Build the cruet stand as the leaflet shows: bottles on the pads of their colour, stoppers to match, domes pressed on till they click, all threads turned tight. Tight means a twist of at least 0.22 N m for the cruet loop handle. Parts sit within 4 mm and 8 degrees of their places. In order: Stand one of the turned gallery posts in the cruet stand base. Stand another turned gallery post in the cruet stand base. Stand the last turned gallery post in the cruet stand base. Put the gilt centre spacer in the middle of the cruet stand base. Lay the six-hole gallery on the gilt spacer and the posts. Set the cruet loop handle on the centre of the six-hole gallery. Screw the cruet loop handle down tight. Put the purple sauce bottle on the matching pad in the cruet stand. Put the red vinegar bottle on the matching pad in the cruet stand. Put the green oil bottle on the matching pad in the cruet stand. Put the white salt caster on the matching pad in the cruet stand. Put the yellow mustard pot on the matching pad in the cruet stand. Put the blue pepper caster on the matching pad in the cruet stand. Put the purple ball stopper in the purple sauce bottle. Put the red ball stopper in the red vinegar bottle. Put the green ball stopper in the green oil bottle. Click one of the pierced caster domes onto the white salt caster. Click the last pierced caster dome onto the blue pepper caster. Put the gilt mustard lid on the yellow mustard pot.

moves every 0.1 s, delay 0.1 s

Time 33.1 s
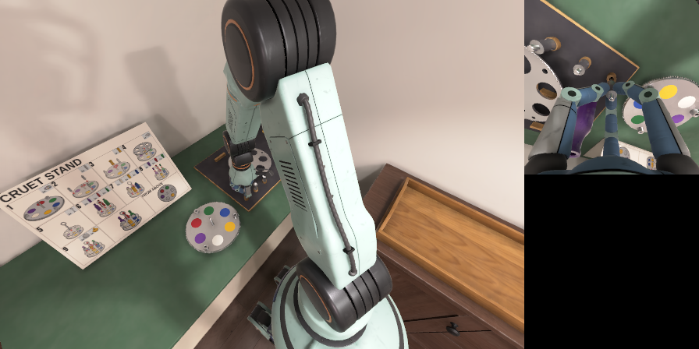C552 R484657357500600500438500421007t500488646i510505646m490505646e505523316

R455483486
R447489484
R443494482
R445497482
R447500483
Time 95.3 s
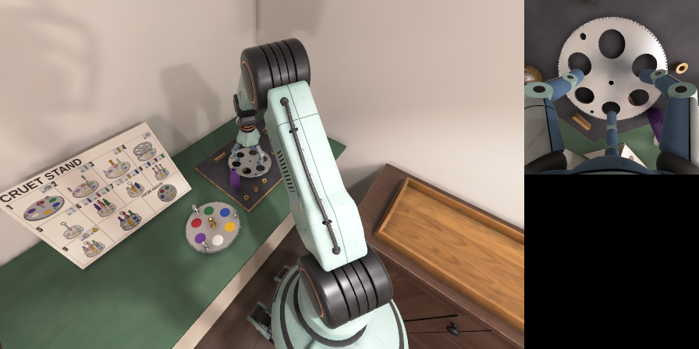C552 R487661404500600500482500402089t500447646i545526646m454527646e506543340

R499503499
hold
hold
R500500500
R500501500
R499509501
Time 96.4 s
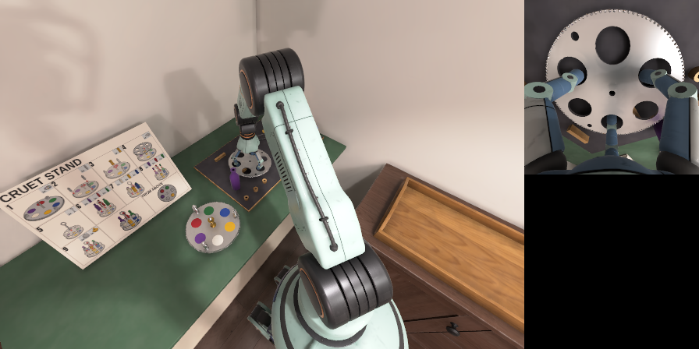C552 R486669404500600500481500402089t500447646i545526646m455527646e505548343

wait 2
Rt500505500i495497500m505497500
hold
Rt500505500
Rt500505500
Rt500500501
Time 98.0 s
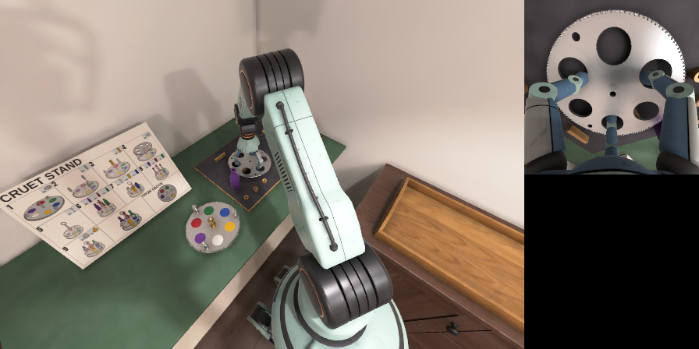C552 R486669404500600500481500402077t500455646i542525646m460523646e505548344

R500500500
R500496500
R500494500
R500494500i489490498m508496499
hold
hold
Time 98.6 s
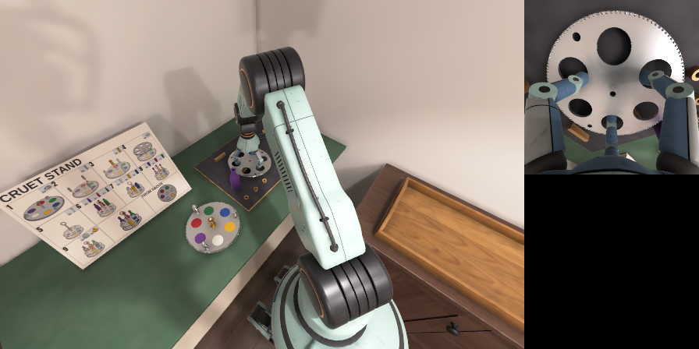C552 R486668404500600500481500402076t500455646i542525646m461523646e505547343

hold
R498496500502501498500
R495494499504503496500i489489498
R492494499505504495500
R491493502505506495500
R487493507503510497500
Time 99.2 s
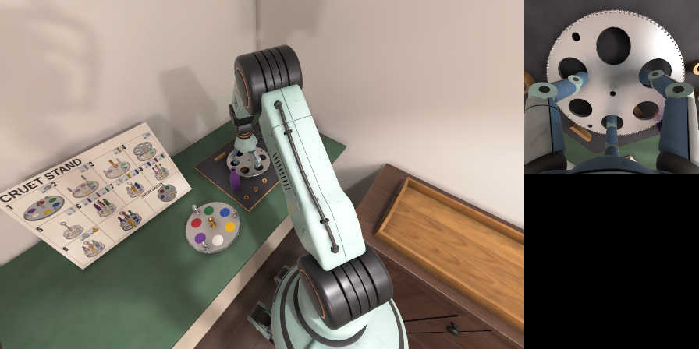C552 R484667404505600505478506403076t500455646i542524646m461523646e503546341

R483495511501513499500
R481497510500514500500m506496499
R480497507500515500500
R480498499500515500500
R480500492501515500500
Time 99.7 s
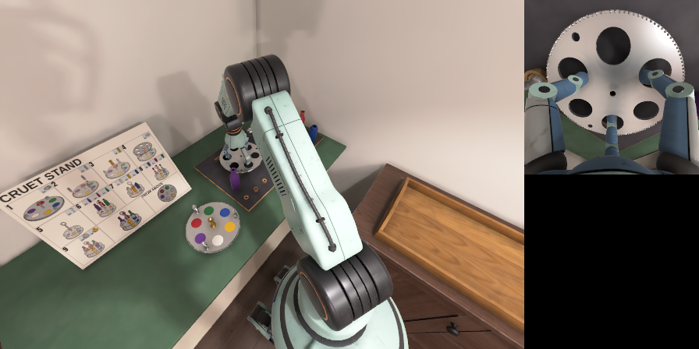C552 R475665409509599506455509411076t500455646i543524646m461523646e498551342

R481502489501514500500
R484503490500511500500
R491504494500506500500m505497500
R497505498
R500503499t500510499i487490498m507497499
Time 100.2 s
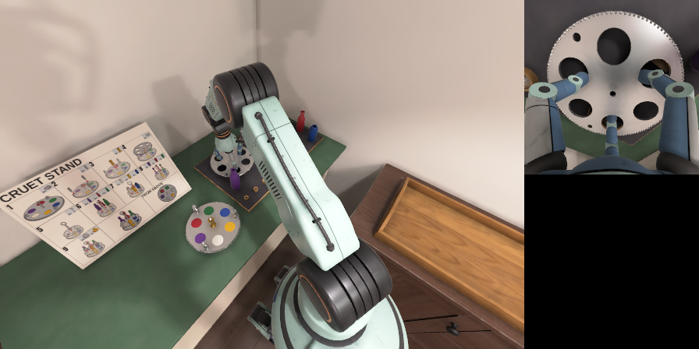C552 R467667404511599504437510423076t500456646i543523646m460523646e493553340

R501503500t500504500i488497499m510496498
R501503500499500501500
hold
Rt500505499i490495499m506497499
hold
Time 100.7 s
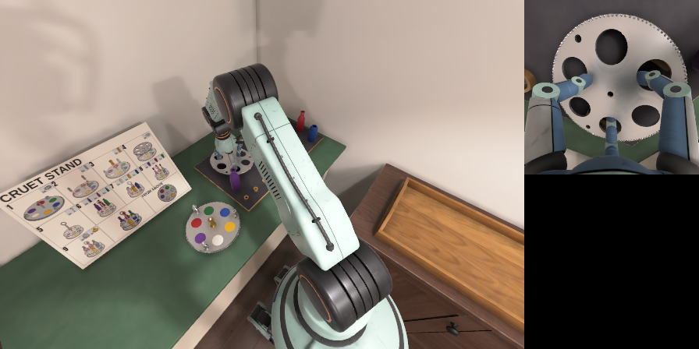C552 R466668404510599504437510423068t500461646i539521646m463521646e493554341

R500503500t500503500i494496499m504498500
Rt500501500i498499500m501499500
R500501499t500499500i501501500m499501500
Rt500496500i503502500m497502500
R501501500t500495500i505503500m496503500
R501500500t500487501i508505500m491505500
R500499500t500485501i504503500m494504500
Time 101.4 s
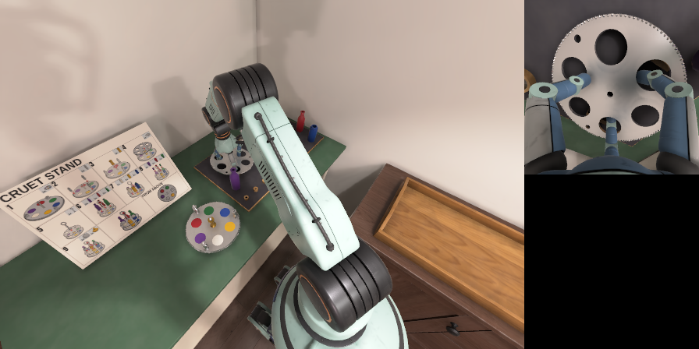C552 R467668404510599504437510423076t500457645i543523647m460523646e493553341

R500499500500500500500t500487501
Rt500496500
R501501500499500503500t500502500
R501502501497500506500t500504500
R501503502497500507500
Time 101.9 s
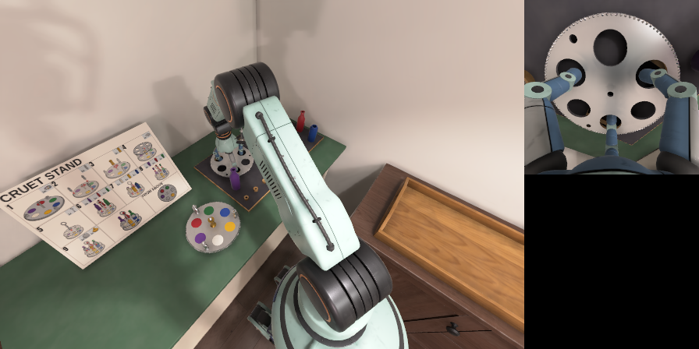C552 R467668404507600503436507423091t500445646i546526647m455526646e494553341

R500503502498500506500
R500502501
R500501500
R500501500500501501500
hold
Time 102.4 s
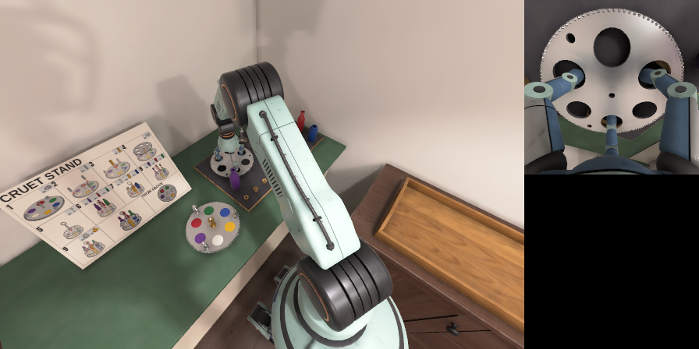C552 R466669405501600500436500423089t500447647i546526647m455526646e496554343

hold
Rt500505500i495498500m505497500
R500501500
Rt500505500
R500500500t500505500i496498500m505497500
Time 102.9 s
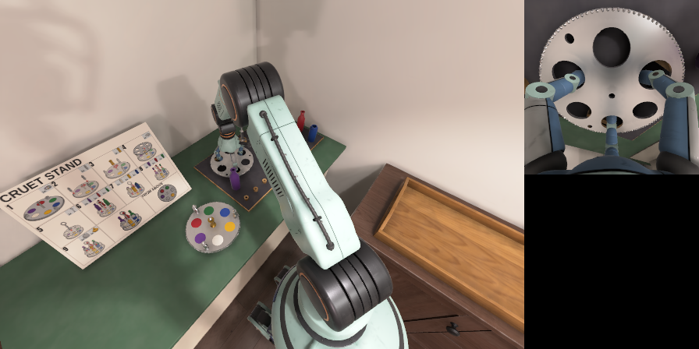C552 R466669405500600500435500424082t500451647i543525646m458524646e496554343

R500497500t500505500i496498500
R500493500t500501500i496497500m500500501
R500490500t500502500i497498500m503499500
R500489500t500506499i492495499m508496499
R500493500t500508499i490494498m511494498
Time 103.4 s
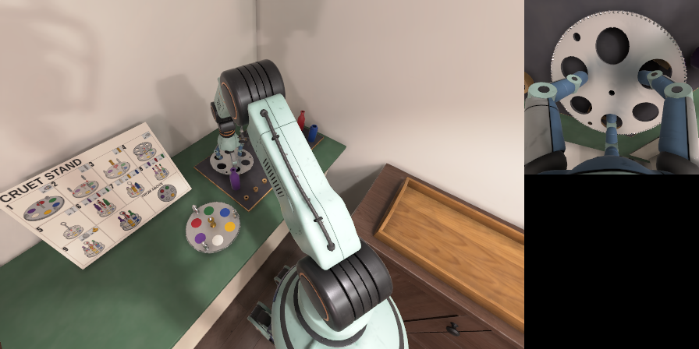C552 R466666405500600500435500424078t500454647i541524647m459524647e496552342

hold
R500501500499500500500
Rt500503499i495498499m506497499
Ri494497499
Rt500502500
R501501501500499500500t500498501i498500500m502499500
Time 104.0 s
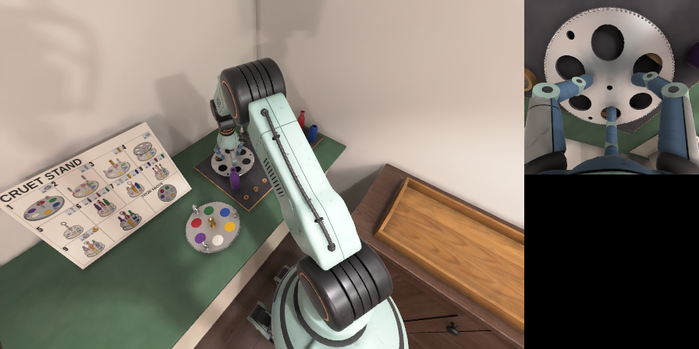C552 R466665405500600500435500424063t500462645i536519646m465520646e497551342

Rt500491502i504504501m496503501
R502500502500498499500t500486501i509506501m491506501
Rt500486501m491506501
R501500501500499500500t500492500i506503500
R501501501t500498500
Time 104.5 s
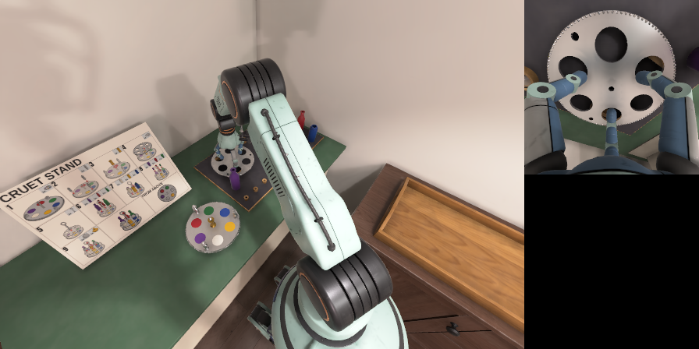C552 R467665405501600500437500422083t500450647i542525647m458524647e497552342

R500504500
R500508500
R500509500
R500508500
R500505500
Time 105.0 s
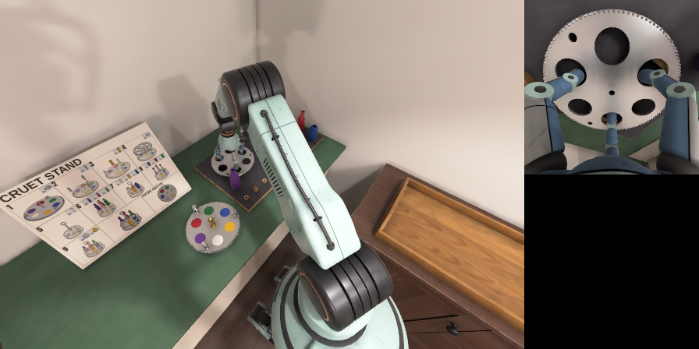C552 R467668405500600500438500422088t500448647i545526647m455526647e497553343

R500503500
hold
Rm499500500
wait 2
Rt500505500i496498500m504497500
hold
Rt500505500i496498500
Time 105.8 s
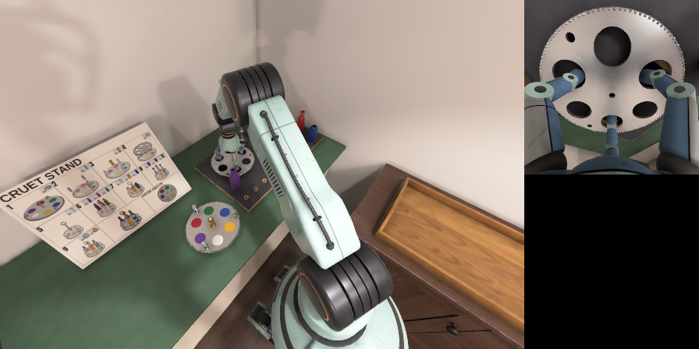C552 R467669406500600500438500422086t500449647i544525647m456526647e496554343

Rt500505500i496498500m504497500
Rt500505500i500500499
Rt500501500i499499500m501499500
Rt500503499i494497499m506496499
Rt500507499i489494499m510493499
Rt500508499i489494499m511493499
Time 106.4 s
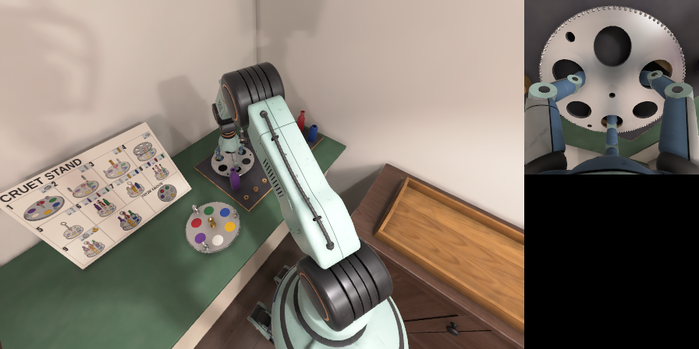C552 R467669406500600500438500422078t500454647i540524646m458525646e496554343

Rt500510498i488493498m509495499
Ri489492498
Rt500509499m509496499
Rt500508499
hold
R500499500
R500495500
R500491500
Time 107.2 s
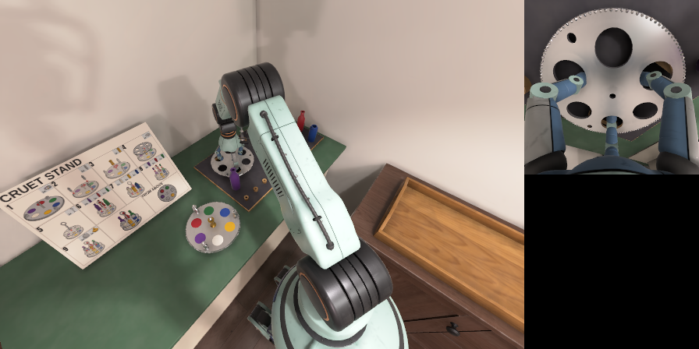C552 R467669405500600500438500422074t500456646i539523646m460523646e496554343

R500488500
R500490500
R500493500i490491498m508497499
hold
R500497500
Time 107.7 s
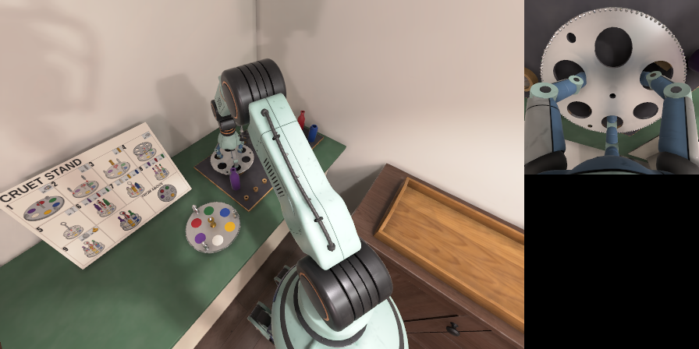C552 R467665405500600500438500422074t500456646i540523646m461523646e497552342

hold
R500491500
R500478500
R500462499
R499448497
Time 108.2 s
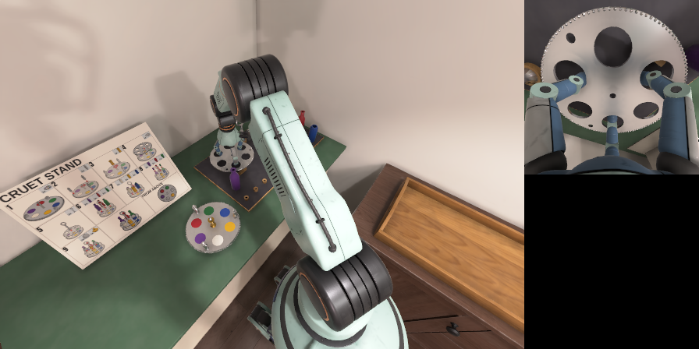C552 R467659405500600500438500422074t500456646i540522646m461524646e498550340

R498444487500499500500
R496449472
R494461456m507495499
R492481444500499500500
R492497440
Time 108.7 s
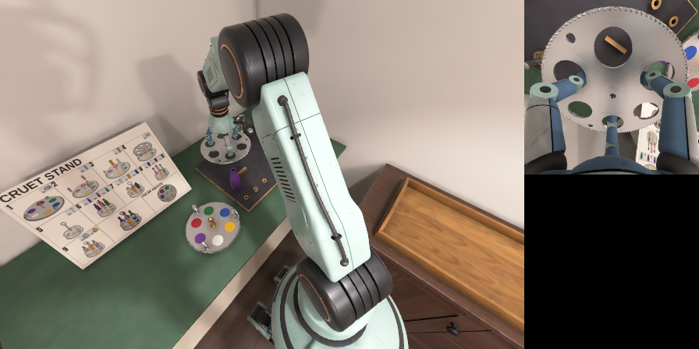C552 R465635391500600501438501421073t500456646i539522646m461523646e501532326

R491504438499499500500
R491507439499499500500
R491508438499499500500
R491508439499499500500
R492509438
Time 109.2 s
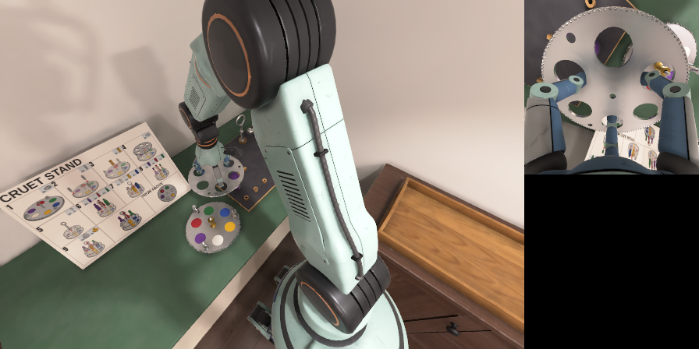C552 R461639357500600501440501420073t500456646i539521646m461523646e503520308

R492514442499499500500
R492522446
R494525460500499500500i490493498m506495499
R497524479
R499518493
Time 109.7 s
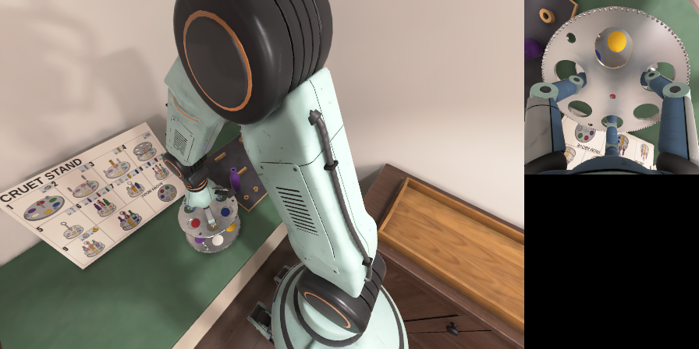C552 R457650330500600502441502419072t500456646i538521646m461523646e500517299

R500508499
R501502499
hold
hold
hold
R500505500502500502500
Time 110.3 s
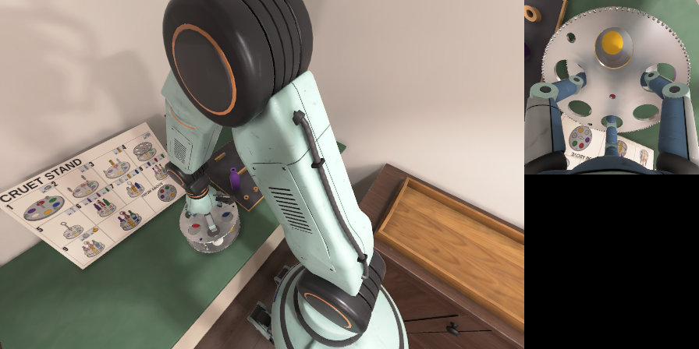C552 R457654329500600501441501419072t500456647i538521646m461523646e497519301

R499510499505499503500
R499509499
R500506499
R501506499
R501507499t500509498i494495499
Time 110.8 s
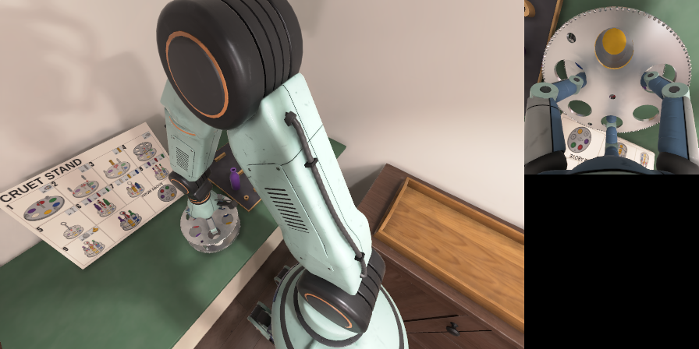C552 R457658329497600506442503419071t500456646i536520646m460522646e495521302

R500508499i499499500m505495499
R500508499t500512498i498499500m508493499
Rm509493499
Rt500509499i497498500
R500500498t500507499
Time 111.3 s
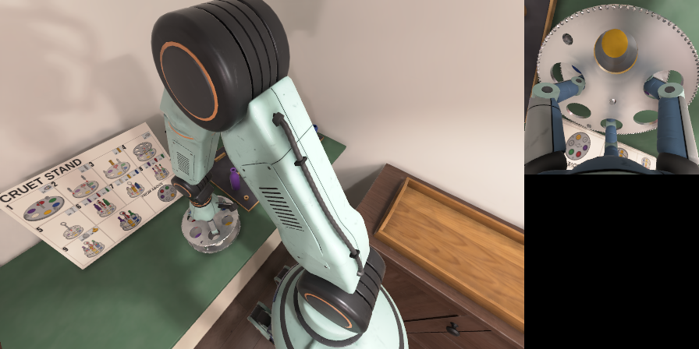C552 R457662329498600505442503419061t500461646i530516645m464520646e492523303

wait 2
R500500499
R500500500500499500500
R500499500500498500500
R500499500500498500500
Ri499499500m506493498
R500498500
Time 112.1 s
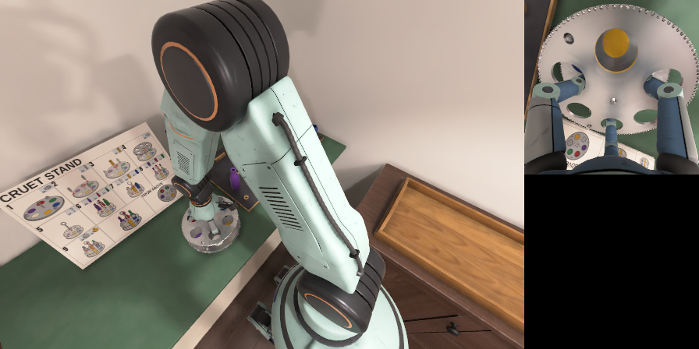C552 R457662329498600505443503418061t500460646i531516646m464520646e492523304

hold
R500498500500499500500
hold
hold
R500500500t500506499m504495499
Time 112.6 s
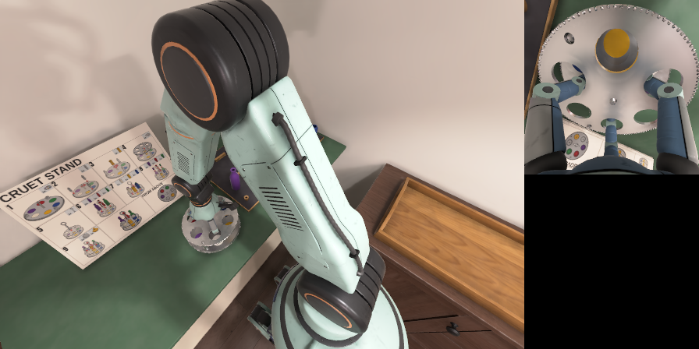C552 R457662329497600505444503417061t500461646i531516646m464519646e492523304

Rt500502500i499499500m502498500
R500499500500501500500t500499500i501500500m499501500
Rt500497500i503501500m497502500
Rt500495500i504502500m496502500
Rt500487500i515509500m489507500
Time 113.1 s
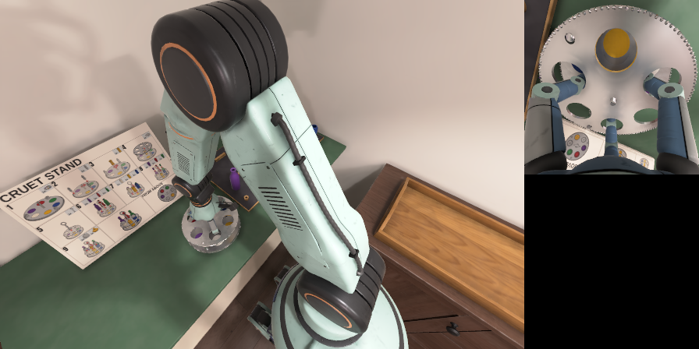C552 R457663329497600506443503418066t500458646i533518646m462521646e492523304

Rt500487500i516511500m488508500
Rt500493500i512508500m495504500
Rt500499500i503502500
Rt500502500i498499500m502499500
hold
Rt500501500
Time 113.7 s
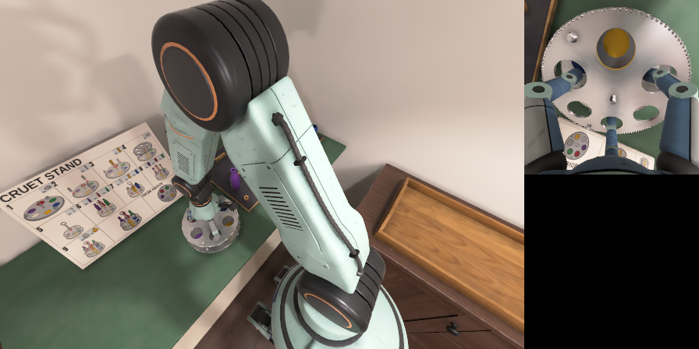C552 R457662329497600506443503418092t500446646i547527647m453527647e492523304

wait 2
R500498500
R500489499
R501479499
R501470501500501500500
R502464506500503500500
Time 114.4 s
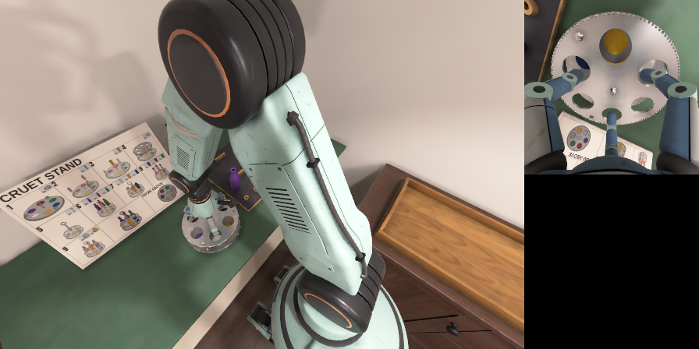C552 R457656329497600506443503418091t500447646i546526647m453527647e495520301

R504458521500506500500
R507459536500508501500
R509468550499509501500
R511479558499509500500
R512487562500509500500
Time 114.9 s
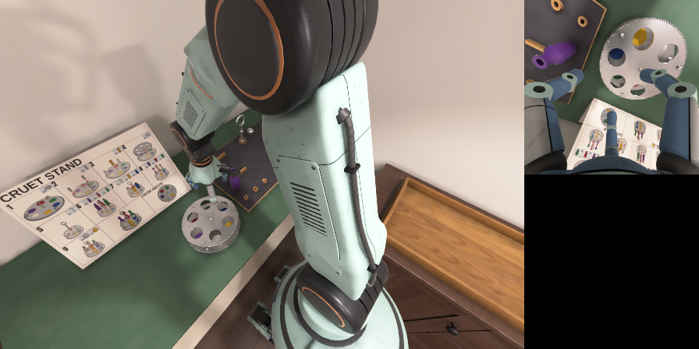C552 R460636347496600505433501426091t500447646i546526647m453527647e507514298

R512491563500510501500
R512492562500510501500
R513492563501510500500
R512492562501509500500
R512492564500509501500
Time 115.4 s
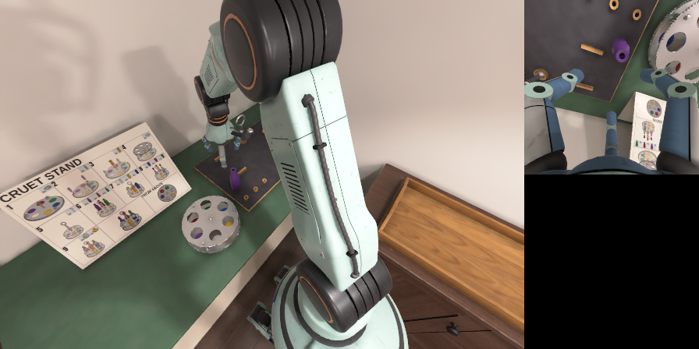C552 R467630382496600505420500440091t500447646i546526647m453527647e506521313

R513492565500510501500
R512492563501510501500
R512492562501510501500
R512493561500509501500
R511496559500509500500
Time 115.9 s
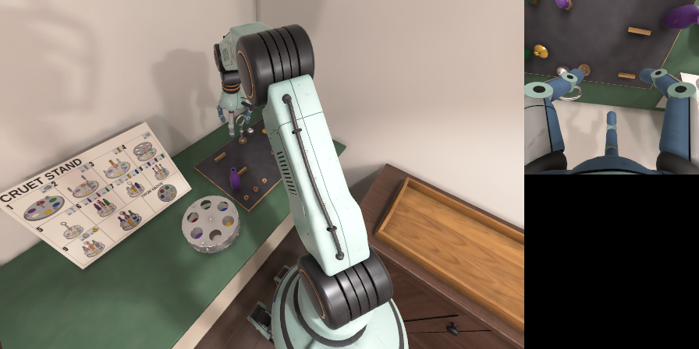C552 R473625417495600504411497455091t500447646i546526647m453527647e506537334

R510501554501509500500
R507508538501507501500
R503513521501504501500
R501510511
R500504505
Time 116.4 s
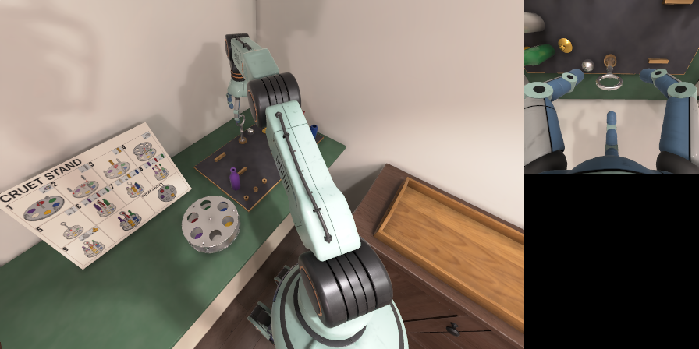C552 R477628438495600504406497466091t500447646i546526647m453527647e507563352

hold
R500501501500501500500
hold
R499500500500500500500
R499501500t500505500i496498500m504498500
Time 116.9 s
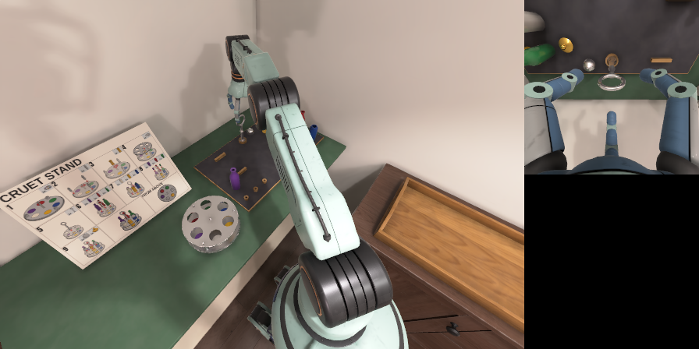C552 R477629439495600505406497467091t500447646i546526647m453527647e507565354

R499511501
R498522503t500505500i496498500m504498500
R497527503500501500500t500505500i496498500m504497500
R497528503t500505500i496498500m504497500
R498528502t500505500i496498500m504497500
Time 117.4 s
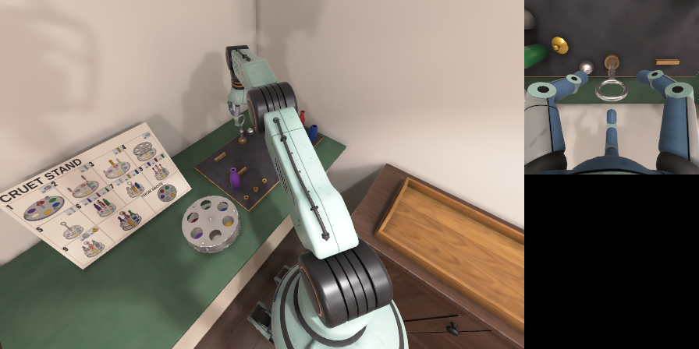C552 R476638440495600505405497467078t500454646i541524647m458524647e506569355

R499527502t500505500i496498500m504498500
R499525502t500505500i496497500m505498500
R499522501t500505500i496497500m505498500
R499512500t500505500i496497500m504498500
R500504500t500505500i495498500m504497500
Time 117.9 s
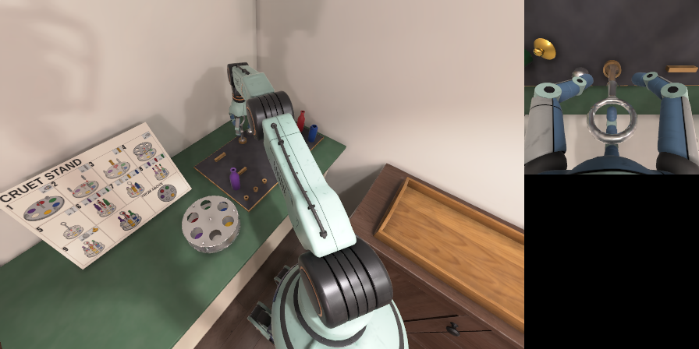C552 R475651441495600505405497468064t500462647i536520647m465521647e506575356

Rt500505500i495498500m504497500
Rt500505500i495498500m504497500
Rt500505500i495497500m505498500
Rt500505500i495497500m505498500
Rt500505500i495497500m505498500
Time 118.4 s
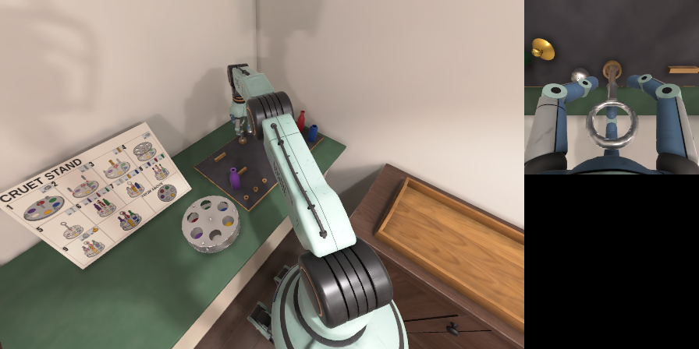C552 R475652441495600505405497468049t500470646i529517647m471517647e506576357

Rt500505500i495497500m504497500
Rt500505500i495497500m504497500
Rt500505500i495497500m504497500
Rt500505500i495497500m505497500
Rt500505500i495497500m505497500
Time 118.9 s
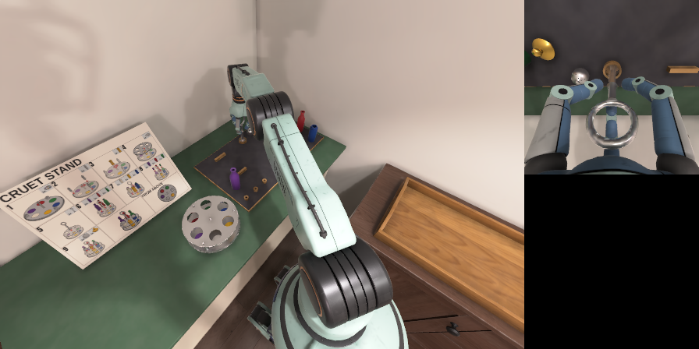C552 R475652441495600505405497468033t500478646i521513647m477513647e506576357

Rt500505500i495497500m505497500
Rt500505500i495497500m505497500
Rt500505500i495497500m505497500
Rt500505500i495497500m505497500
Rt500505500i495497500m505497500
